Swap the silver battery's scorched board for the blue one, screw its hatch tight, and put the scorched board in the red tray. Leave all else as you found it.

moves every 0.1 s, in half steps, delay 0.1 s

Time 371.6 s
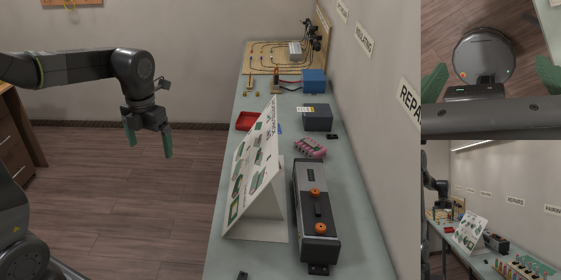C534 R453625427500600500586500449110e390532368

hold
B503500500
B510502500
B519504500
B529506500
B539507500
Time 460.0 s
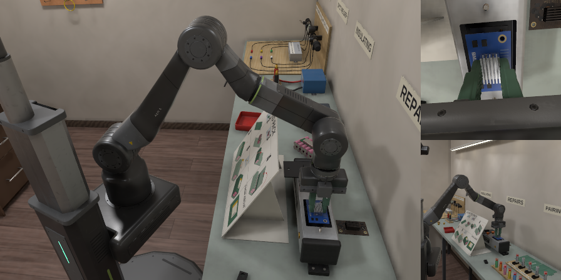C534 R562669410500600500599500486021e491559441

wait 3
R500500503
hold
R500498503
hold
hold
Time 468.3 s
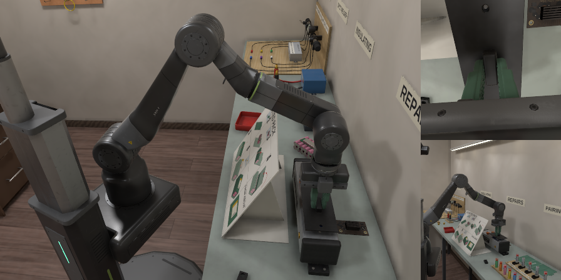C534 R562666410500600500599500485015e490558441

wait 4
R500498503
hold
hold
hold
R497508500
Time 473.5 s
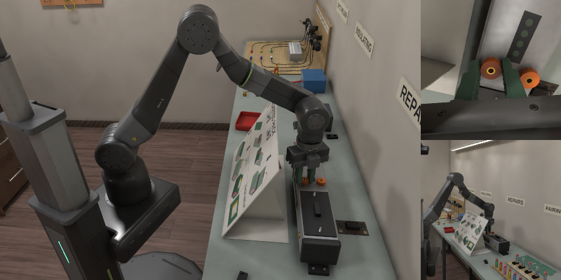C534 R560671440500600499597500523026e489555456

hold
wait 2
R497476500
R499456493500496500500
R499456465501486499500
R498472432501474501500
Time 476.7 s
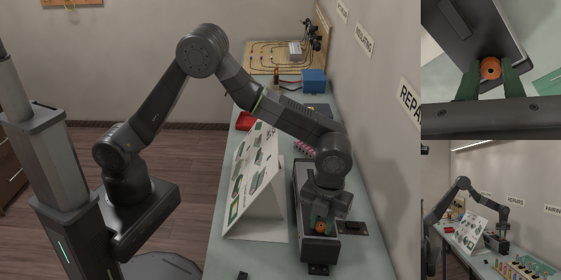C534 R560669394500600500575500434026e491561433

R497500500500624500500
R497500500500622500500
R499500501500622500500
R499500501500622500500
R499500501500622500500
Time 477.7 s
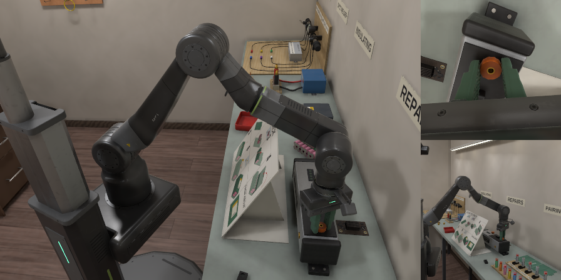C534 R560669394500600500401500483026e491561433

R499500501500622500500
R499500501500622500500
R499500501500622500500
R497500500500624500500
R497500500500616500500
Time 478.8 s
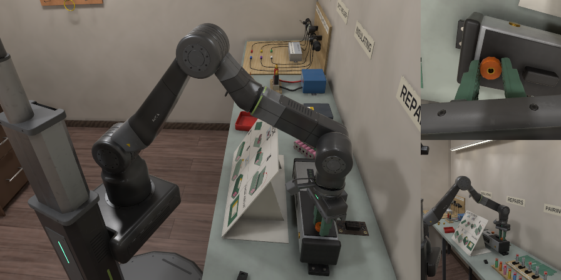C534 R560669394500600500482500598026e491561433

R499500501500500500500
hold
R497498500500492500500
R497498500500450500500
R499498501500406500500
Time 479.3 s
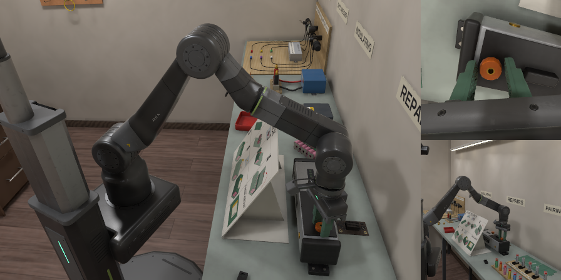C534 R560670394500600500482500598034e492561433

R499498501500382500500
R499498501500378500500
R499498501500378500500
R499500501500378500500
R499500501500376500500
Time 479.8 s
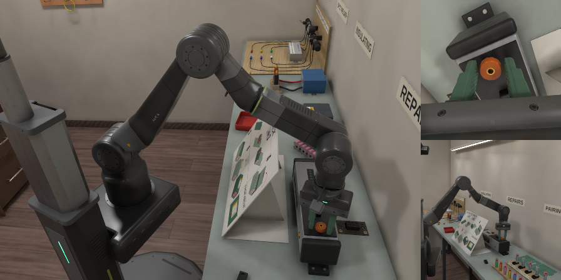C534 R560670394500600500411500546034e492561433

R497498500500376500500
R497498500500378500500
R499498501500378500500
R499498501500378500500
R499498501500378500500
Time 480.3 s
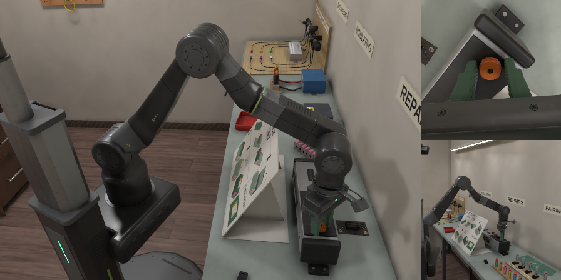C534 R559670394500600500420500440034e491561433

R499498501500378500500
R499500501500378500500
R499500501500378500500
R497498500500378500500
R499498501500378500500
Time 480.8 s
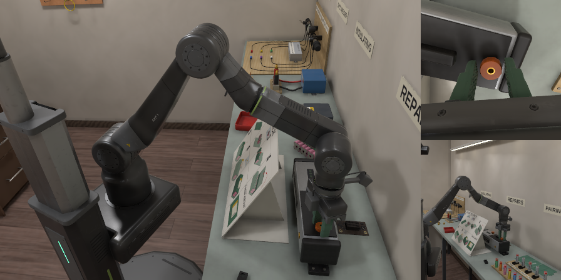C534 R560670394500600500530500404034e491561433

R499498501500376500500
R499498501500376500500
R500498500499378499500
R500498500499378499500
R499498501500378500500
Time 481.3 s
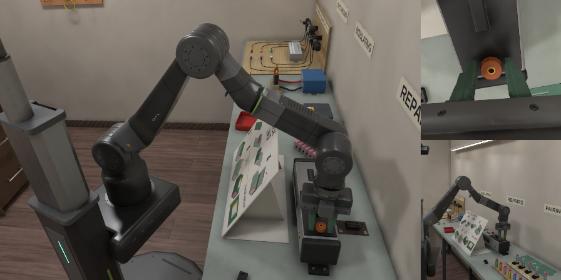C534 R560669394500600500597500475034e491561433

R499498501500378500500
R499500501500386500466
R499500501500426500500
hold
R497498500
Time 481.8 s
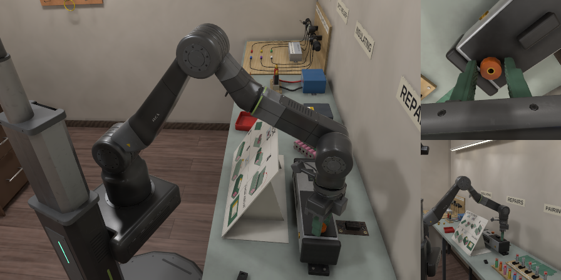C534 R560670394500600500567500574028e492561433

R497498500499508499500
R497498500499550499500
R497498500500596500500
R499498501500618500500
R499498501500622500500
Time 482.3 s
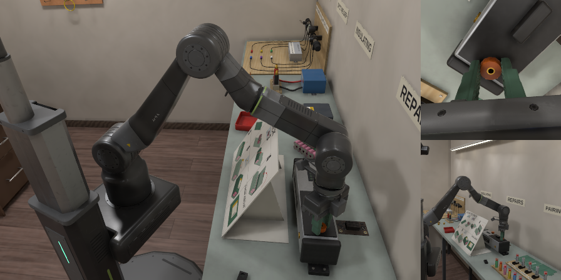C534 R560670394500600500588500548025e491561433

R499498501500622500500
R497498500500622500500
R497498500500622500500
R497498500500624500500
R499498501500624500500
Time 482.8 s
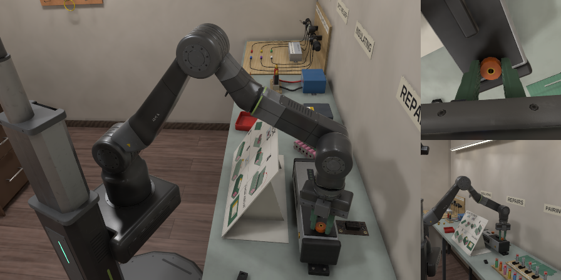C534 R560670394500600500582500442025e491561433

R499498501500622500500
R499498501500622500500
R497498500500622500500
R497498500500622500500
R497498500500624500500
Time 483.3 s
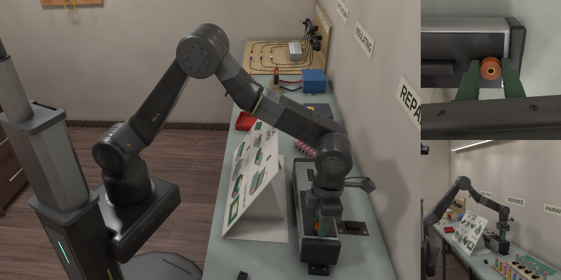C534 R560670394500600500484500401025e491561433

R497498500500624500500
R497498500500622500500
R497498500500622500500
R497498500500622500500
R497498500500622500500
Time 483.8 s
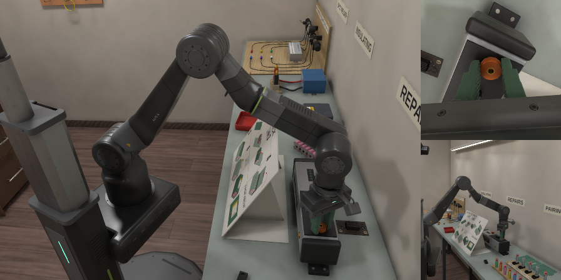C534 R560670394500600500404500472025e491561433

R497498500500622500500
R497498500500624500500
R497498500500624500500
R497498500500622500500
R497498500500614500510
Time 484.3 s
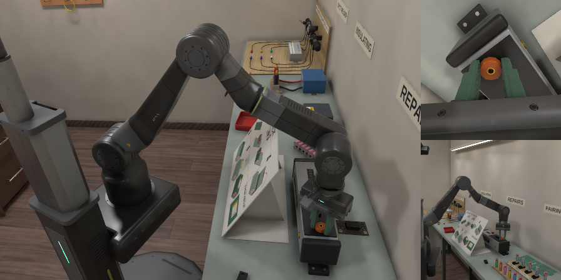C534 R560670394500600500433500575025e491561433

R497498500500574500509
hold
hold
hold
hold
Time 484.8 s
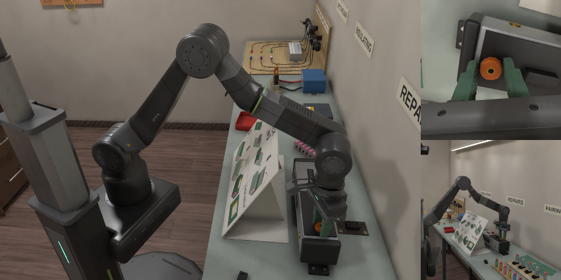C534 R560670394500600500482500598034e491561433

R499500501500492500500
R499500501500450500500
R499498501500404500500
R499498501500382500500
R499498501500378500500
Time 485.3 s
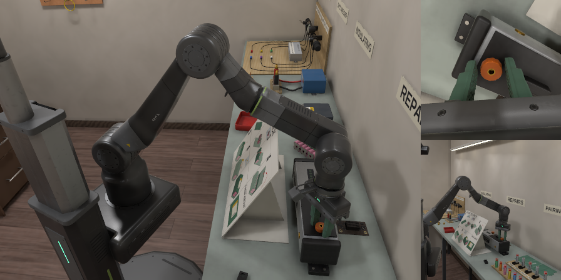C534 R559670394500600500459500591034e491561433

R499498501500378500500
R499498501500378500500
R499498501500378500500
R499500501500378500500
R499500501500378500500
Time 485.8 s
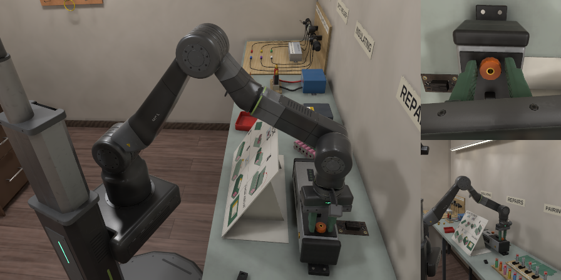C534 R560670394500600500400500492034e491561433

R499498501500378500500
R499498501500378500500
R499498501500378500500
R499500501500376500500
R499498501500376500500
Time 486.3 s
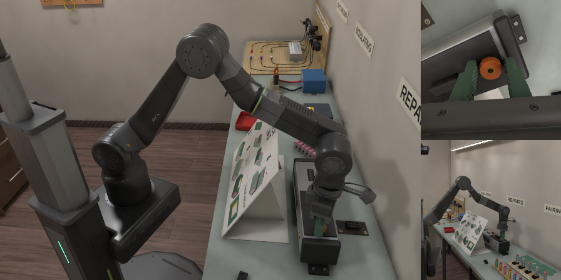C534 R560670394500600500464500407034e491561433

R499498501500378500500
R499498501500378500500
R499500501499378499500
R499500501499378499500
R497498500500378500500
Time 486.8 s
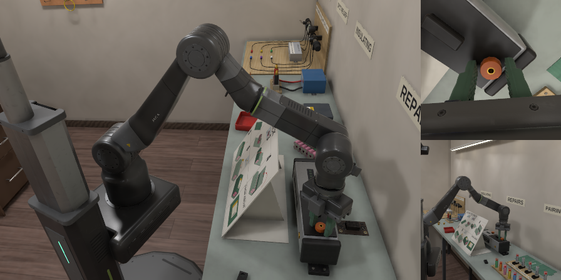C534 R560670394500600500568500427034e492561433

R497498500500378500500
R500498500500378500500
R499498501500386500466
R499498501500426500500
hold
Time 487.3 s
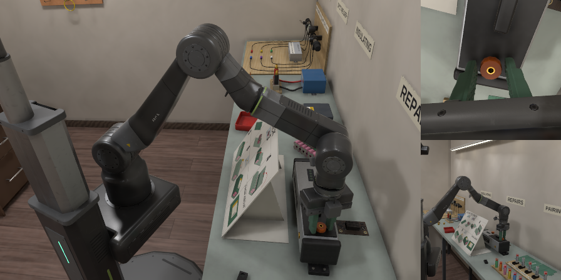C534 R560670394500600500596500527034e492561433

hold
R497498500500500500500
hold
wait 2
R499498501500550500500
R499500501500600500500
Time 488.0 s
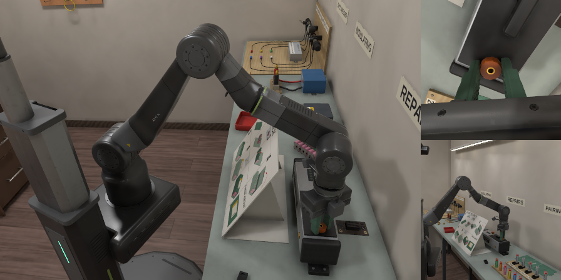C534 R560670394500600500593500536026e491561433

R499500501500620500500
R497500500500622500500
R497500500500622500500
R497500500500622500500
R497500500500624500500
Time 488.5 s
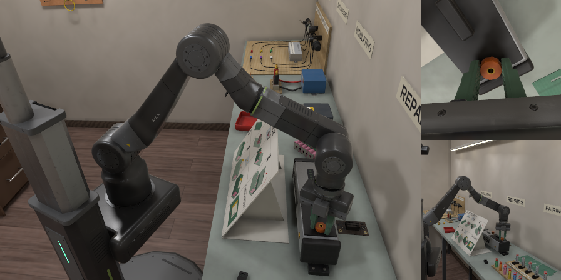C534 R560670394500600500575500434026e491561433

R499500501500624500500
R499500501500622500500
R499500501500622500500
R497500500500622500500
R497500500500622500500
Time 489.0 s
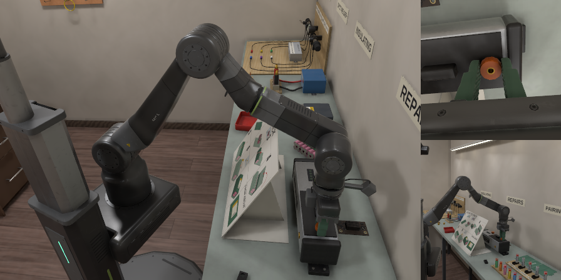C534 R560670394500600500472500404026e491561433

R497500500500622500500
R497500500500624500500
R497500500500624500500
R497500500500622500500
R497500500500622500500
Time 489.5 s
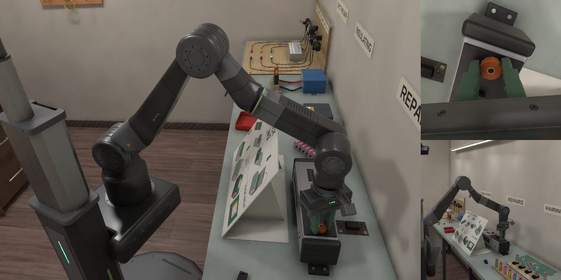C534 R560670394500600500401500483026e491561433

R497500500500622500500
R497500500500622500500
R497500500500624500500
R497500500500624500500
R497498500500614500510
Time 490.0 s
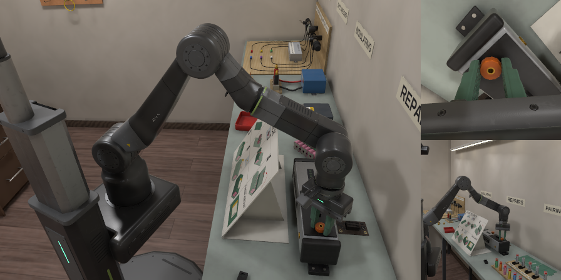C534 R560670394500600500442500582026e492561433

R497498500500572500508
R497498500500528500500
hold
R499498501500492500500
R499500501500450500500
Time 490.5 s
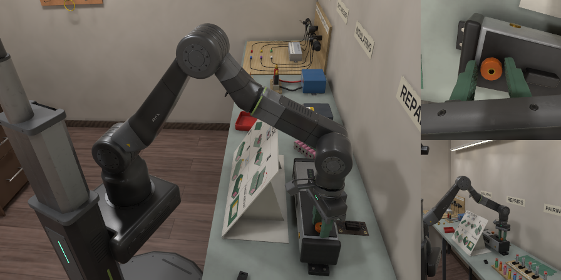C534 R559670394500600500482500598034e492561433

R499500501500404500500
R499498501500382500500
R499498501500378500500
R499498501500378500500
R499500501500378500500
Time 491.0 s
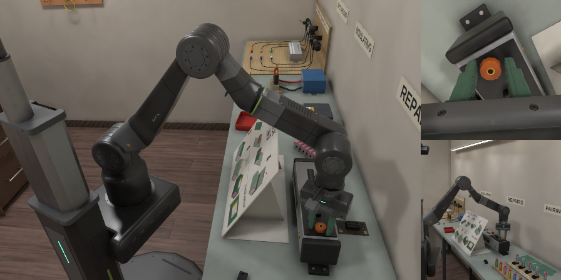C534 R559670394500600500411500546034e492561433

R499498501500378500500
R499498501500378500500
R499498501500376500500
R499500501500376500500
R499500501500378500500
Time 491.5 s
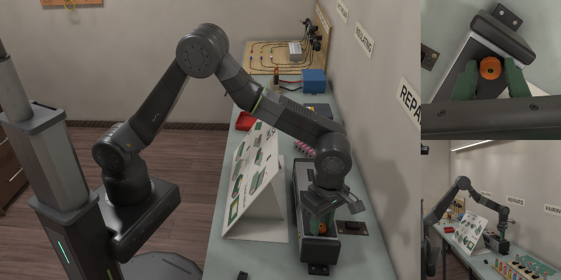C534 R560670394500600500420500440034e491561433

R499498501500378500500
R499498501500378500500
R497498500500378500500
R497500500499378501500
R499498501499378501500
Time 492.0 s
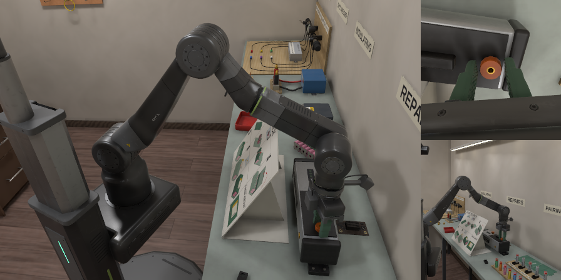C534 R559670394500600500519500402034e491561433

R500498503500378500500
R500498500500376500500
R499500499500376500500
R499500501500378500500
R499498501500378500500
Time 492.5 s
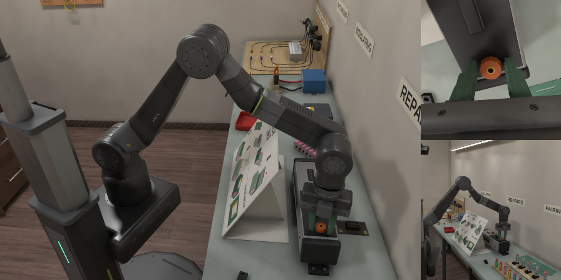C534 R560670394500600500597500475034e492561433

R499498501500386500466
R499498501500428500500
R499498501500472500500
hold
R499498501500508500500
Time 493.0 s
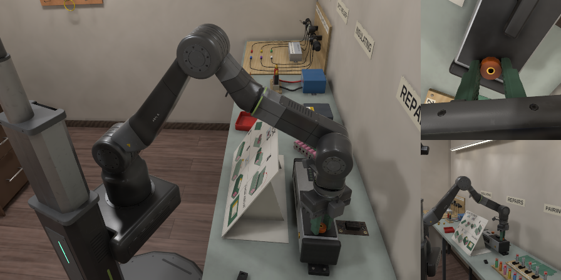C534 R560670394500600500592500540026e492561433

R499498501500550500500
R499498501500596500500
R499498501499618499500
R499498501499622499500
R499498501500622500500
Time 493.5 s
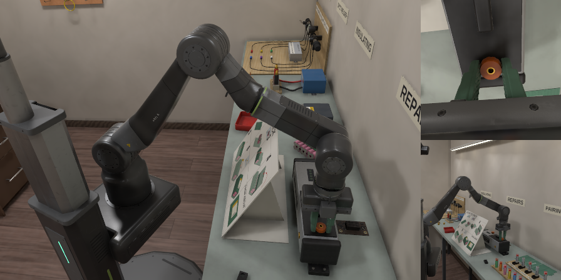C534 R560670394500600500596500472026e492561433

R499498501500622500500
R499498501499624499500
R499498501499624499500
R499498501499622499500
R499498501499622499500
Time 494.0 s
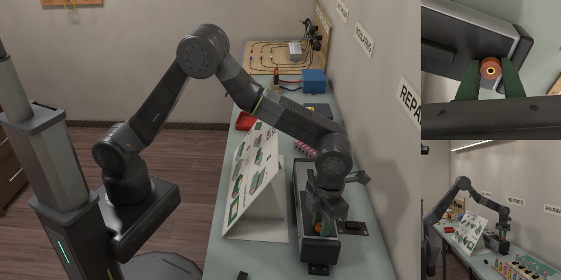C534 R560670394500600500517500401026e492561433

R499498501500622500500
R499498501500622500500
R497498500500622500500
R497498500499624501500
R497498500499624501500
